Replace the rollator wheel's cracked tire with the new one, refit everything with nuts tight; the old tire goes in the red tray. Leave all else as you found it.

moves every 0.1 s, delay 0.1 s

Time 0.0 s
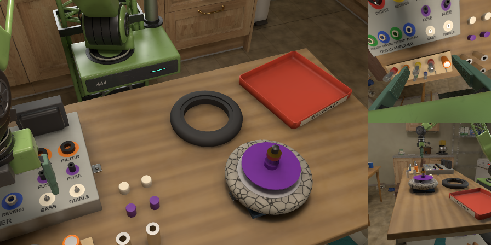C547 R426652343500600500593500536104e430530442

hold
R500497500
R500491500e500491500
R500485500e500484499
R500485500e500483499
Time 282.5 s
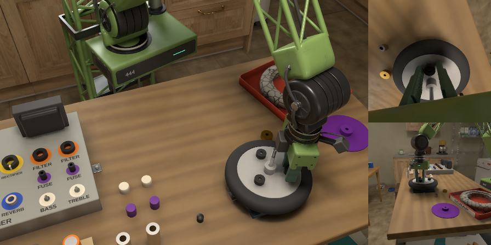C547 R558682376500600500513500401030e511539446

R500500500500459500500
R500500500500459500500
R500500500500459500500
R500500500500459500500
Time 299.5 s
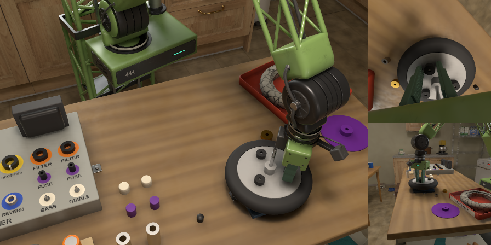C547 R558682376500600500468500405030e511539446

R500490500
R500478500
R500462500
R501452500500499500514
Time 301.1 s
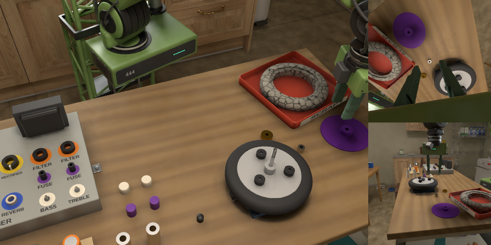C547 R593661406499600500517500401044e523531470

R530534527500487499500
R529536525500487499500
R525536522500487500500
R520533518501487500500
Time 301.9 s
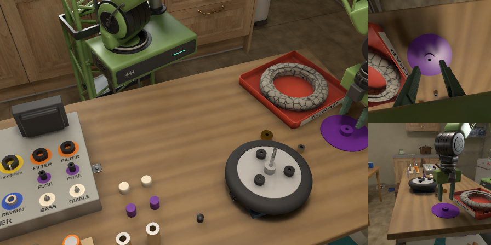C547 R609685421500600500552500415044e541542470

R500503500500497500500
hold
hold
hold
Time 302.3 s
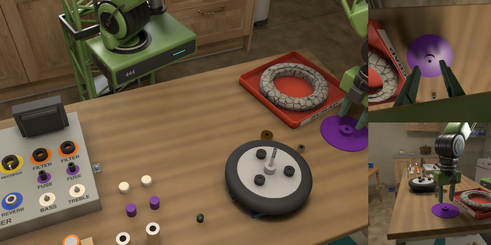C547 R609686421500600500554500416044e541543470

hold
hold
R500501500
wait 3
R500509499
R500518499
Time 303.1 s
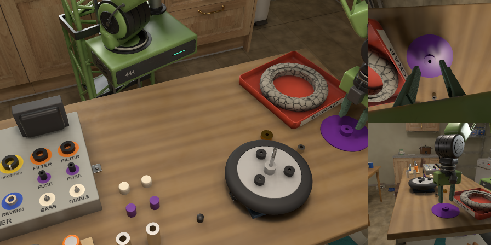C547 R609686421500600500554500416044e542543470

R500522500
R500519501
R500514500
R500508500
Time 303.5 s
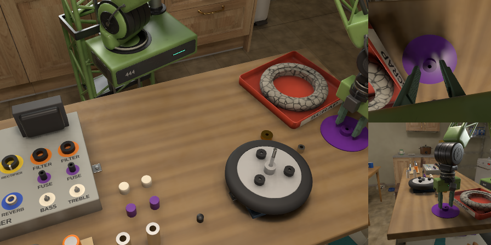C547 R609695421500600500554500416044e545547467

hold
hold
R500500500500500500460
R500500500500500500460
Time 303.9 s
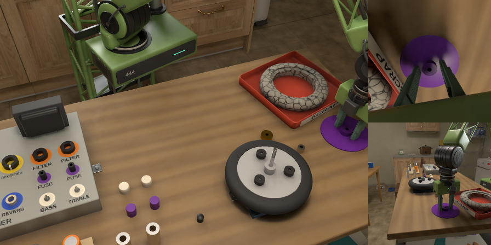C547 R609696421500600500554500416044e546548467

R500500500500500500460
R500500500500500500468
hold
hold
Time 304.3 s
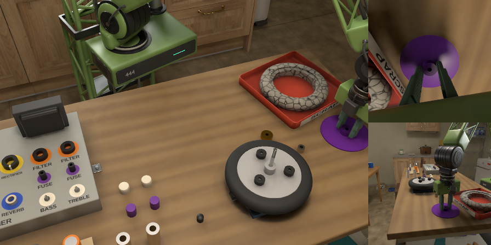C547 R609696421500600500554500416031e546548467

hold
hold
R500486500
R499471499500499500500
R490459494500496500500
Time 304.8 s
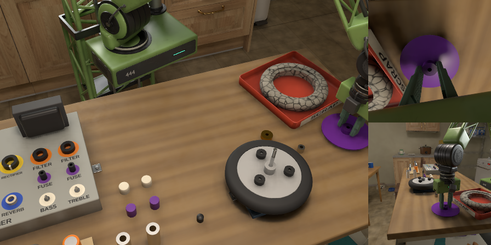C547 R609690421500600500555500416031e543544469

R481458487500492500500
R472459480500488500500
R466465476500485500500
R461472473500484501500
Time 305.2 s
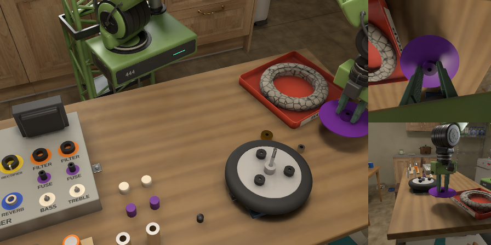C547 R598673413500600500568500427031e529535470

R459475472500483501500
R459478471500483500500
R458480470500484500500
R457482471500484500500
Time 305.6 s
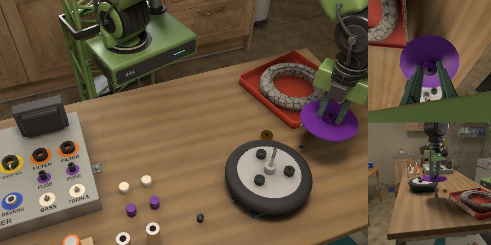C547 R580663400500600500584500446031e516530467

R457484471500484501500
R456487469500484501500
R456490469500483500500
R458493471500483500500
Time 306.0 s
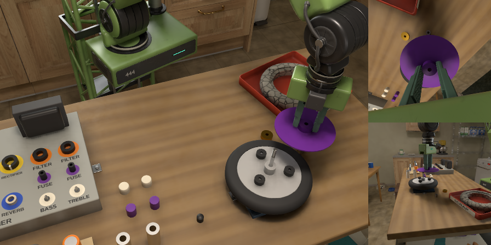C547 R561657387500600500595500469031e504527463

R464497475499484500500
R474502482499484501500
R484505489500484501500
R493506494500488500500
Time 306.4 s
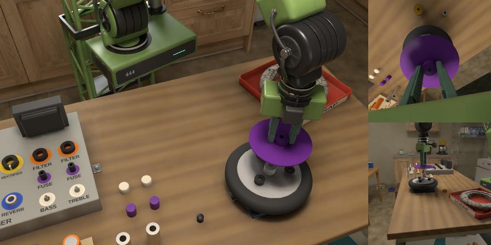C547 R549657379500600500600500493031e499527459

R497505497500492500500
hold
R500501501
hold
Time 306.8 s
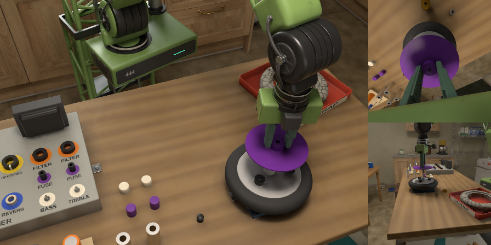C547 R548659378500600500600500500031e498527458

R500500500
hold
hold
R500502501
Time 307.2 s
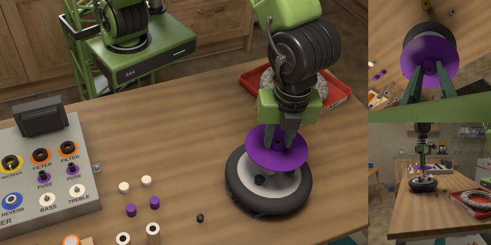C547 R548659378500600500600500500031e498527458

R500505501
R500508500
R500510500
R500512500
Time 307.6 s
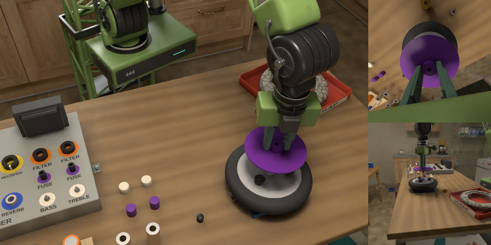C547 R548662378500600500600500500031e499528456

R501514500
R500513500
R500510500
R500506500
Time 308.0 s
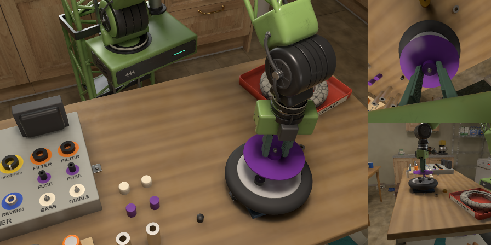C547 R548667378500600500600500500031e501530454

R500504500
R500502500
hold
hold
R500506500
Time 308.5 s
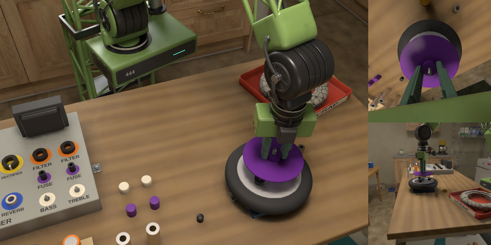C547 R548668378500600500600500500031e501531453

R500512500
R500515499
R500513500
R500510500
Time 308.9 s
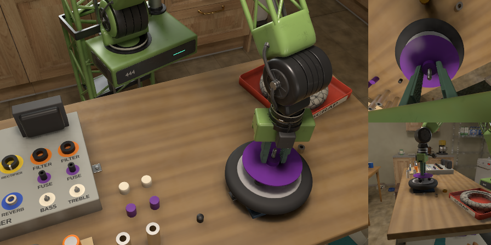C547 R548673378500600500600500500031e503533451

R500506500
hold
hold
R500501500500500500513
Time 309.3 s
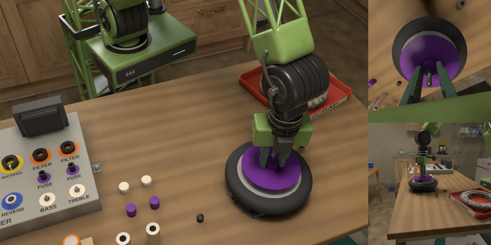C547 R548675378500600500600500500031e503533450

hold
hold
hold
R500498500
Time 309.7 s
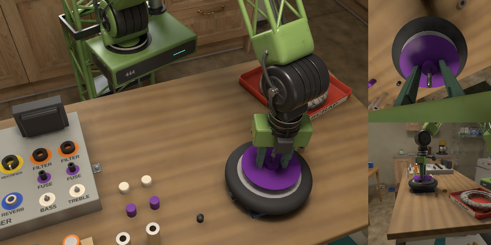C547 R548676378500600500600500500044e503534450

R500489500
R500477500
R500464500
R502459502500499500486
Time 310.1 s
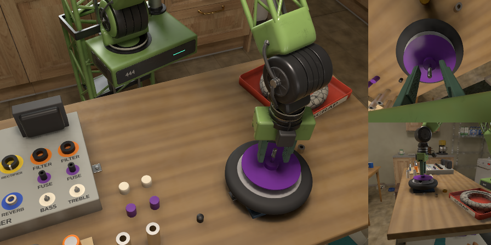C547 R548667378500600500600500500044e501530454

R512470512500494500500
R523489523500488500500
R532509531500482500500
R536520535500478500500
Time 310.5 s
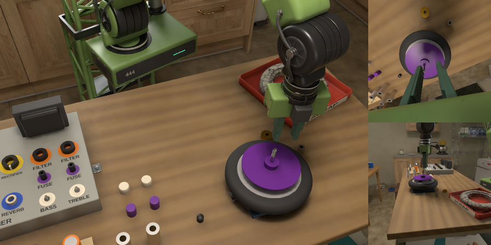C547 R557660387500600500599500517030e503527462

R536529535500476500500
R533534533500476500500
R527538528501476500500
R523541522501476500500
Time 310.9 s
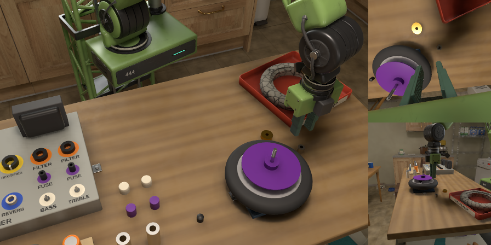C547 R571674401500600500586500551030e515531463

R514535514500477500500
R508525508500478499500
R502515503500482499500
R500509500500488500500
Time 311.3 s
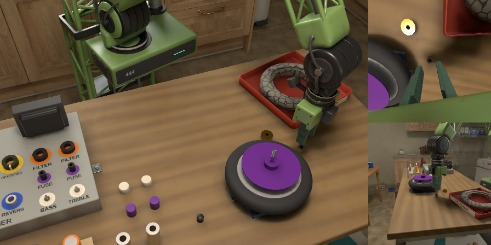C547 R575687405500600500566500575030e522536460

R500503500
R500501500500499500500
R500500500
hold
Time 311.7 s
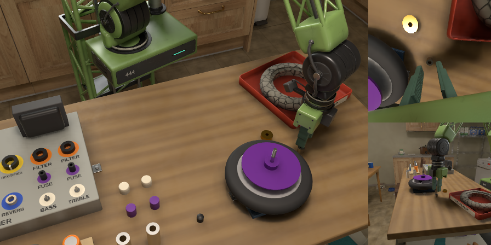C547 R575687405500600500562500579030e523537460

hold
hold
R500504500
R501510500
R501517499
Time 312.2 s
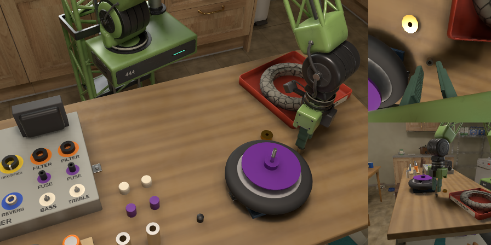C547 R575689405500600500562500578030e524538459

R500520500
R499517500
R500511500
R500506500
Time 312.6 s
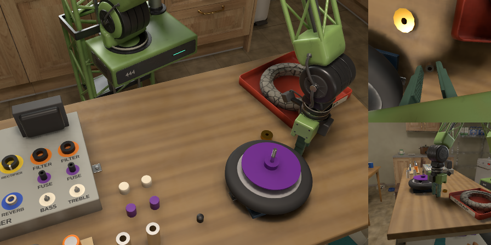C547 R575696405500600500562500578030e526541456

R500504500
hold
hold
R500500500500500500470
hold
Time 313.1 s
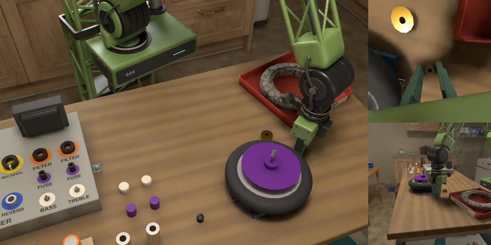C547 R575697405500600500562500578030e527542456

hold
hold
hold
hold
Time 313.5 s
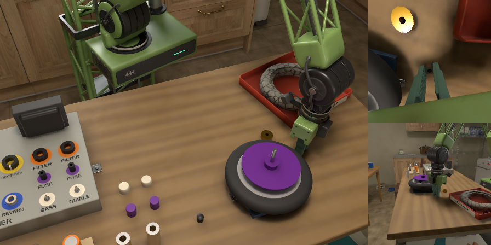C547 R575697405500600500562500578017e527542456

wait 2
R500496500
R499489500500499500500
R496475497500494500500
R492462492500489500500
